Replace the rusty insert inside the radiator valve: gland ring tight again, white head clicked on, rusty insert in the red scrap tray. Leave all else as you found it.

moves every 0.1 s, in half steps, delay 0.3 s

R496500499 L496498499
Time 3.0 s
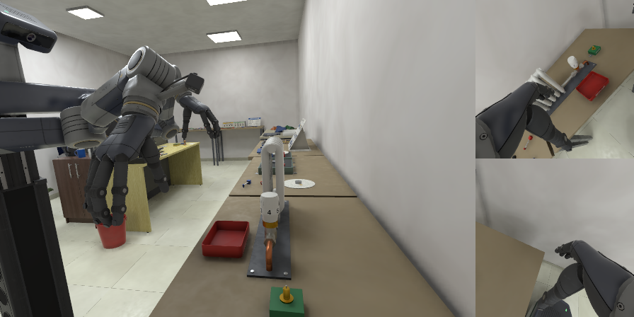C511 R458533345509600504466507406096t515488623i521606624m504606625r487607622l472604602e399505409 L464518462500600500410500544096t515512623i521394624m504394625r487393622l472396602e416512532

hold
Li501500500r500511501l500502501
Li502500500m501500500r500542494l502524507
Li502500500m502500500r502563467l506554496
Lr503551448l507561468
Lr502524457l504537454
Ll502511463
Lr500500495l500500483
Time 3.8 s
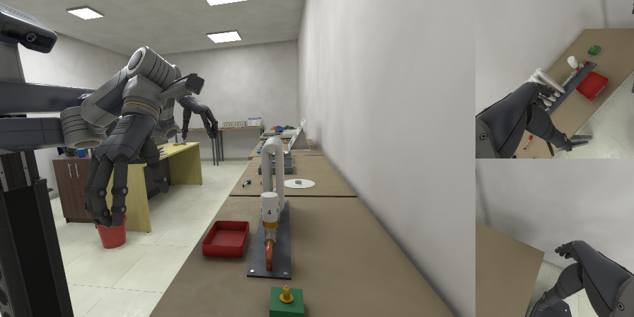C511 R458533345509600504466507406096t515488623i521606624m504606625r487607622l472604602e399505409 L464518462500600500410500544096t515512623i523395624m505394625r488437614l474423609e416512532

Lr500499495l501500495
Rm500498500 Lr500500498l500500498
Ri498500500m500481499r500489501l500498501 Lr500500498
Ri496500500m500456485r500458494l502476507 Lr500500498
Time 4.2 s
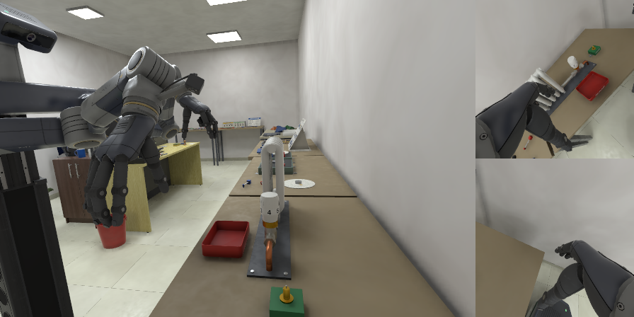C511 R458533345509600504466507406096t515488623i521606624m504606625r487607622l472604602e399505409 L464518462500600500410500544096t515512623i523394624m506394625r490461571l479461562e416512532

Ri495500500m502445462r502437467l506446496 Lr500500498
Rm502459456r503449447l507439468 Lr500499499
Ri498500500m502482469r502476457l505461455
Rl501489465
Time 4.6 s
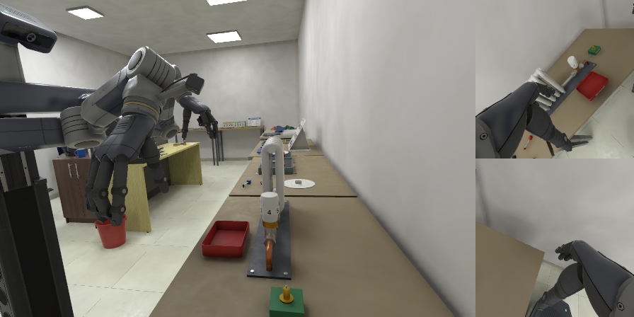C511 R458533345509600504466507406092t515488623i519606624m504584623r487590622l472598605e399505409 L464518462500600500410500544096t515512623i523394624m506394625r490460567l478461560e416512532

Rm500499494l500501484
Rm500500495r500500498l500501494
R498494499r500501496l501500497 L498494499
R498484499r500501496e501486498 L498484499e503488499
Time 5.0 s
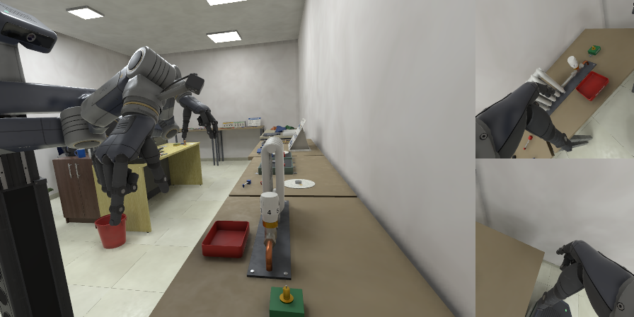C511 R458533345509600504466507406072t515488623i516605624m506544579r490539571l479538566e399505409 L464518462500600500410500544096t515512623i523394624m506394625r490460566l478461560e416512532

R496472499r500500498e501472498 L496472499e500474500
R496460499r500501499e501462498 L496460499e500464500
R496450500e501456496 L496450499e503456499
R496448499e501454496 L496448499e503454499
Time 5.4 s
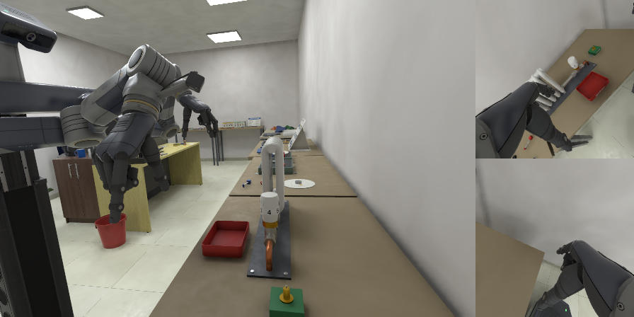C511 R458531345509600504466507406072t515488623i516605624m506544574r490540568l479539560e400504409 L464517462500600500410500544096t515512623i523394624m506394625r490460566l478461560e417511532

R496454499r500500499e501456496 L496452499e500456500
R496458499e501458498 L496456499e500458500
R496460499e501460498 L496460499e500462500
R496460499e501460498 L496460499e500464500
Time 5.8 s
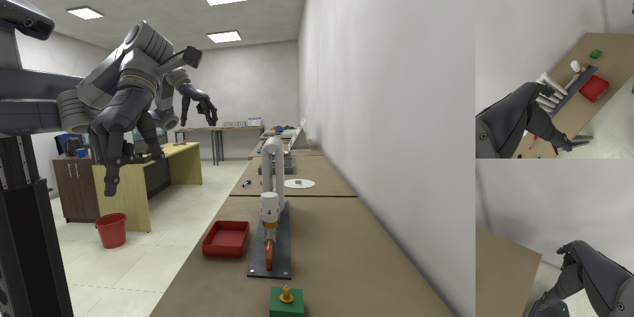C511 R458521345509600504466507406072t515488623i516605624m506544574r490540567l479539560e400494409 L464507462500600500410500544096t515512623i523394624m506394625r490460566l478461560e417501532

R496458499e501458498 L496458499e500460500
R498456499e501458498 L496456499e501460498
R498456499e501458496 L496456499e503460499
R496464499e501466498 L498464499e500466500
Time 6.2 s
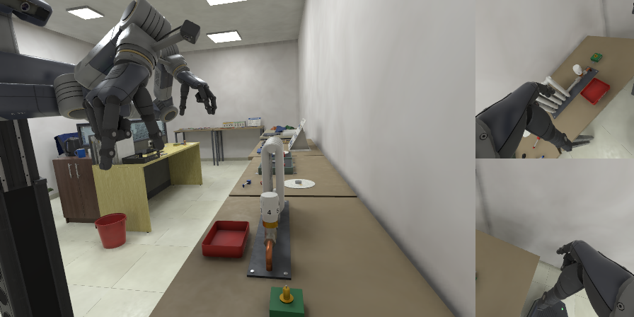C511 R458512345509600504466507406072t515488623i516605624m506544574r490540566l479539560e400485409 L464497462500600500410500544096t515512623i523394624m506394625r490460566l478461560e417492532

R496466499e501466498 L498464499e500466500
R496466499e500464500 L496464499e500466500
R496474500e499468502 L496472499e497472501
R496486500
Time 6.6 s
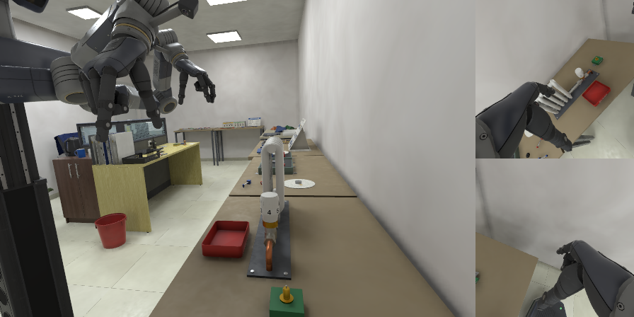C511 R458503345509600504466507406072t515488623i516605624m506544574r490540566l479539560e400476409 L464488462500600500410500544096t515512623i523394624m506394625r490460566l478461560e417483532

R496496499
L496498499
hold
R496498499
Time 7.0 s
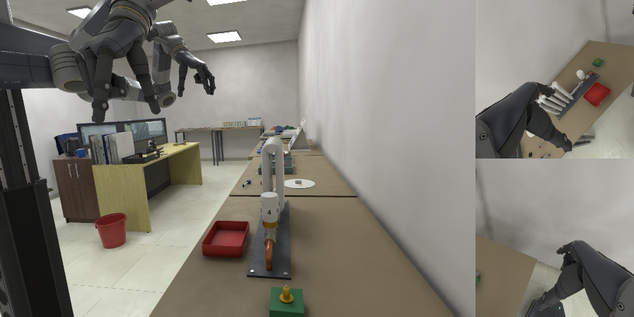C511 R458497345509600504466507406072t515488623i516605624m506544574r490540566l479539560e399469410 L464483462500600500410500544096t515512623i523394624m506394625r490460566l478461560e416477532

hold
B505500504
B514500512
B525501522
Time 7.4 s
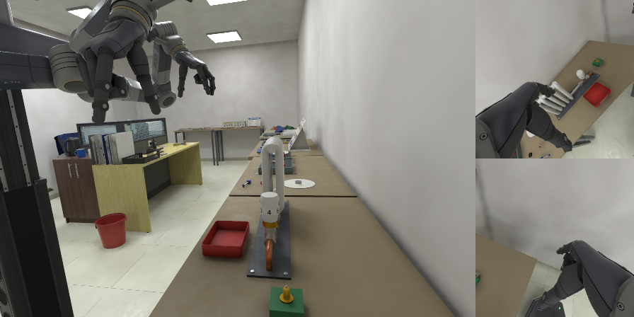C511 R458498345509600504466507406072t515488623i516605624m506544574r490540566l479539560e399470409 L464483462500600500410500544096t515512623i523394624m506394625r490460566l478461560e417477532

B535501530
B542502536
B547502540
B548502542
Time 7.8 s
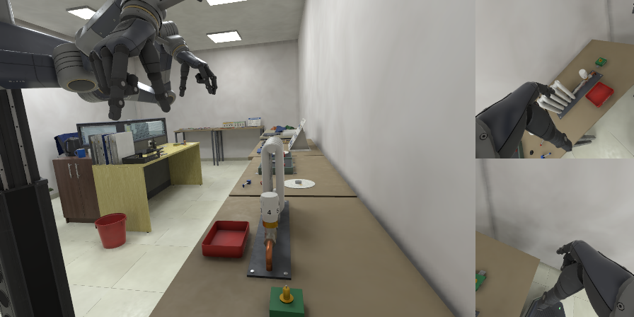C511 R465497347509599504469507405072t515488623i515605624m506544574r490540566l479539560e406470409 L466482465500600500408500540096t515512623i523394624m506394625r490460566l478461560e418477533

B547502541
B542503537
B535502531
B526501523
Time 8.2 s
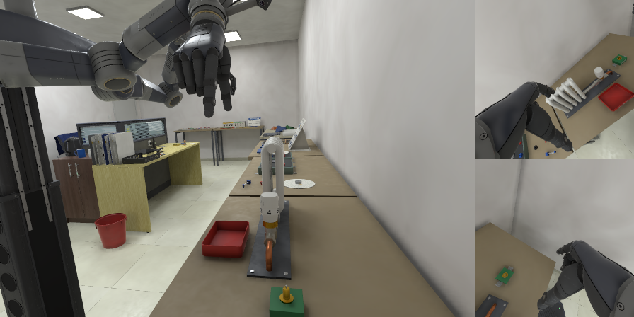C511 R495498355508600505481507402072t515488623i516605624m506544574r490540566l479539560e426470409 L482483472499600500404499529096t515512623i523394624m506394625r490460566l478461560e424477534

B516500514
hold
hold
hold
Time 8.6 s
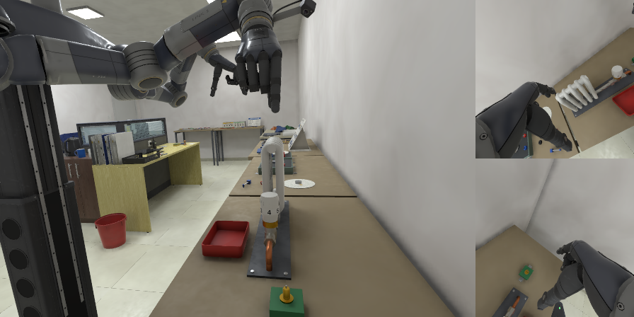C511 R516498365507600506491507401072t515488623i516605624m506544574r490540566l479539560e442470413 L492483480499600500402499519096t515512623i523394624m506394625r490460566l478461560e427477536

hold
hold
hold
hold
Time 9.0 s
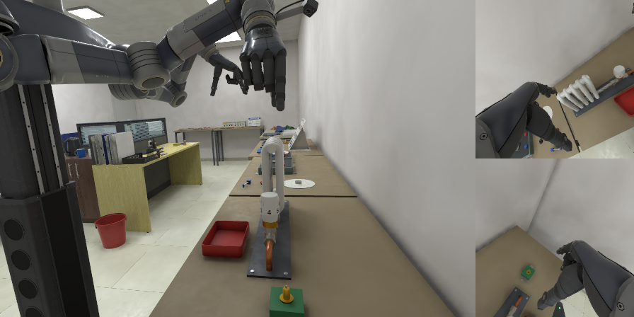C511 R516497366508600506491507401072t515488623i515605624m506544574r490540566l479539560e443470413 L491483480500600500402500519096t515512623i523394624m506394625r490460566l478461560e428477536

hold
hold
hold
R494506498500496500500t500505501i500495501 Lt500495501i501509501m500506500
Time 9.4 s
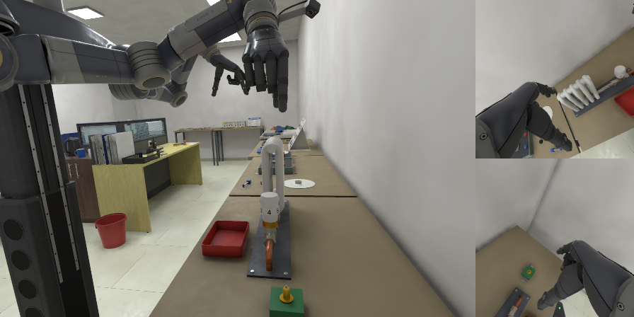C511 R518498366507600506491507401072t515488623i516605624m506544574r490540566l479539560e444470412 L493483480499600500402499519096t515512623i523394624m506394625r490460566l478461560e428477536

R495514496499490497500t500512501i500489501 Lt500488501i501515501m500512500
R489524494498480495500t500512501i500488501 Li500514500m500512500
R483530494498472495500t500513500i500487500 Lt500487500i500510500m500512500
R481536495496468494500t500512500i500487500 Lt500494500m500505500
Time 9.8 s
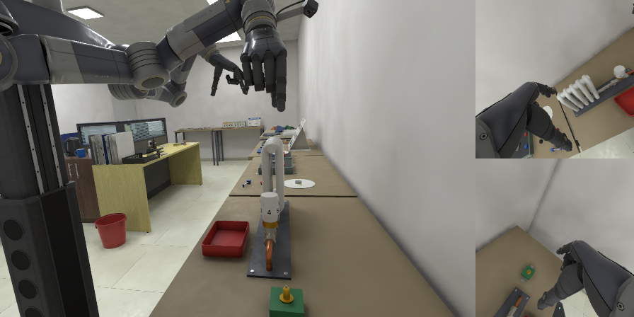C511 R517498366507600506493507400070t515489623i516604624m506544574r490540566l479539560e443470413 L492483480500600500402500519096t515511623i523397625m506395625r490460566l478461560e428477536

R481538495494466493500t500513500i500488500e456532531 L495498496t500493500m500505500
R481540493494466493500t500508500l500500499 L496506483499500497500t500495500i500502500m500502500
R481540493495468492500t501525497i501477497m500500497r500500498l500500498 L497514469498502495500t500485500i499507500m500507500r500500498l501500498
R481540493494468493500t499500500i500498500m501500500r501500500l500501500 L494526447496502492500t500496500i500502500m500502500r500500499l501500500
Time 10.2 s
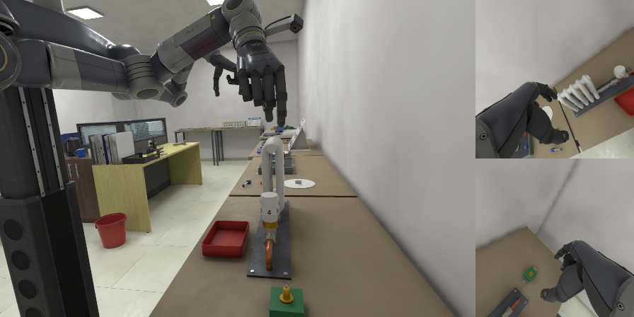C511 R515505365510599506513505401045t515505624i516587625m506544574r490540566l479539560e436477419 L492483480500600500402500519070t515496624i524413625m506410625r490460566l478461560e428477536

R481540493494466493500t501517497i501484497m500500499r500500499l500500499 L491536426495502490500t500503500i500498500
R481540493494466493500t500490501i499510501m500500502r500500501l500500501e465520515 L489542415494502487500r500500501l500500501e528520489
R481540493494466493500 L489546410492502486500e533520487
R481540495494466493500 L489546408492504486500e544516480
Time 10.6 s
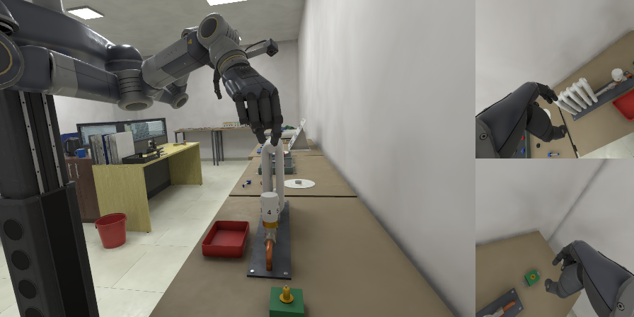C511 R511514364514599504538499407018t515524623i516569624m506544572r490540565l479539559e427484424 L492487474503600498402503519054t515486624i523418626m506415625r490460565l479461559e430480535

R481540495491466495500 L489546408494504487500
R481540493491466495500 L489546408495502485500
R481542493493466495500i500501500 L491546409493502485500
R481540493491468495500 L491546409492504486500
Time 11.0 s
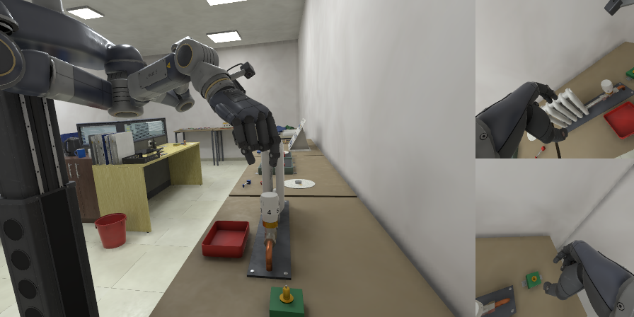C511 R508523363518598504561492421031t515515624i515578625m506544574r490540566l478539560e420488427 L490497454513599493403514521064t515493624i524414625m506414625r490460566l479461559e438483532

R481540495492468493500 L492546412494504487500e575516436
R481540493492466493500 L503548422e569512436
R481540493491466495500 L519550432501502498500
R482540496491466495500 L534552444504502506500
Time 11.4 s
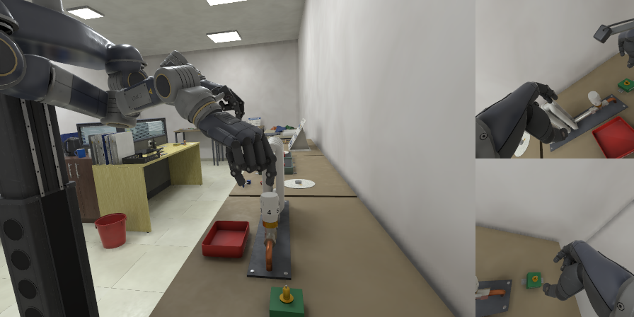C511 R504533362521598502578485440033t515514624i515579625m506544574r490540566l478539560e415496427 L489508434523597488406525523064t515493624i524414625m506414625r490460566l479461559e455487522

R482540496491466495500e477568464 L545552455506502513500
R482540496491466495500 L549554461507502515500
R482538496491466495500 L549554461510502514500
R481538495489468494500 L551554459510502514500e527504457
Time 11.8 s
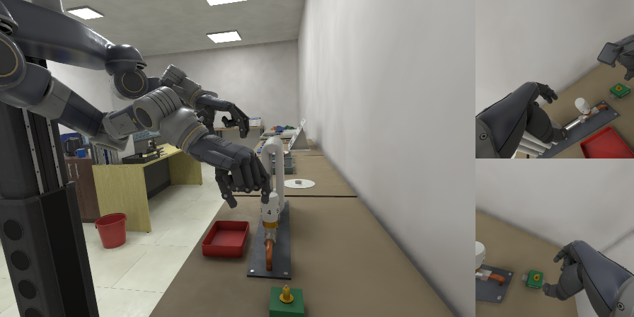C511 R501542361525597501590477463033t515514624i515579625m506544574r490540566l478539560e410512421 L493519419523596488406526524064t515493624i524414625m506414625r490460566l479461559e467491508

R481540493489468494500 L550554459507502515500e525500456
R483538494491468495500 L548552463508502514500
R484534496491472496500 L545546466506502513500
R488526498493480497500 L531534473505500510500
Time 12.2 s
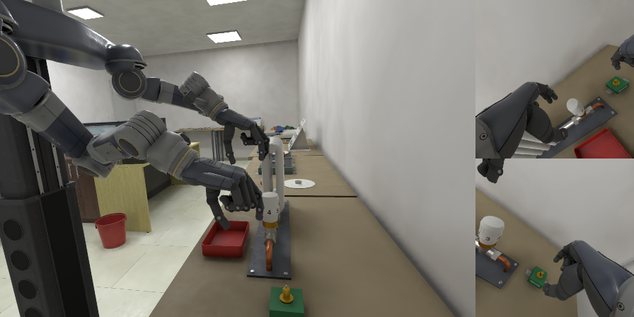C511 R497551360528596500595472490033t515514624i515579625m506544574r490540566l478539560e403527411 L504532410511599494405512527064t515493624i524414625m506414625r490460566l479461559e473493499

R492516499497486497500 L518520485502500505500
R494506500 L507508494
R496500500 L501500498500500500500
L497498501
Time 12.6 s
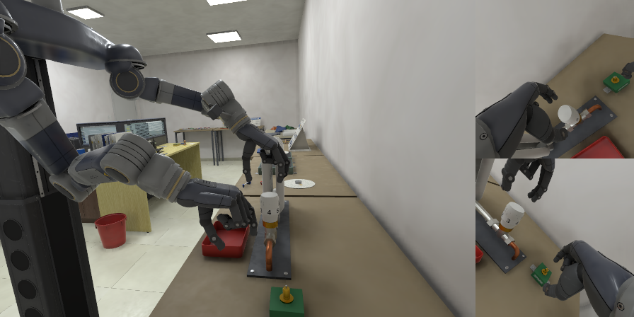C511 R495558359531595499594469512033t515514624i515579625m506544574r490540566l478539560e396536400 L514543403501600500404501528064t515493624i524414625m506414625r490460566l479461559e477494489

hold
hold
hold
hold
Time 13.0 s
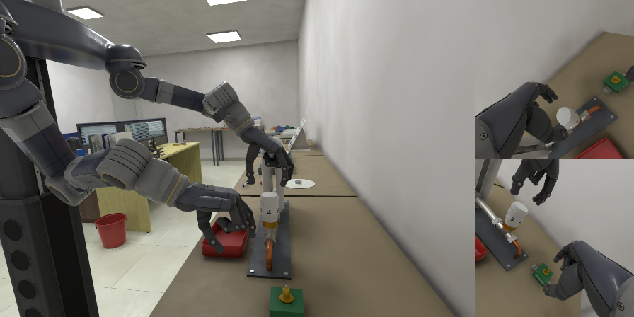C511 R494559359532595500594468515033t515514624i515579625m506544574r490540566l478539560e395537398 L515544402500600500404500529064t515493624i524414625m506414625r490460566l479461559e477495488

hold
R496498500 L496496499
hold
R496500500 L496498499
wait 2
L498510499
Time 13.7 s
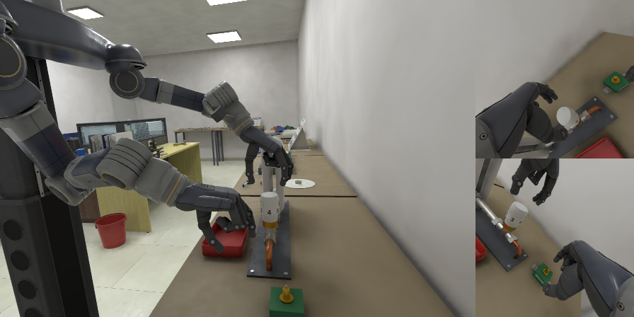C511 R494559359532595500594468514033t515514624i515579625m506544574r490540566l478539560e395537398 L515544402500600500404500529064t515493624i524414625m506414625r490460566l479461559e477494488

L499522502
L501538503
L501550503e493518502
L501552503
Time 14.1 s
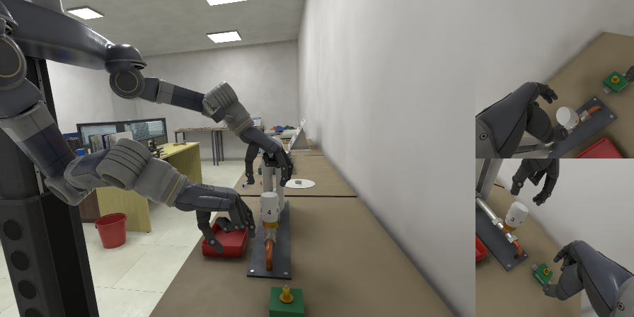C511 R494559359532595500594468514033t515514624i515579625m506544574r490540566l478539560e395537399 L515545402500600500404500529064t515493624i524414625m506414625r490460566l479461559e477495488

L499546502
L500532500
L498518499
hold
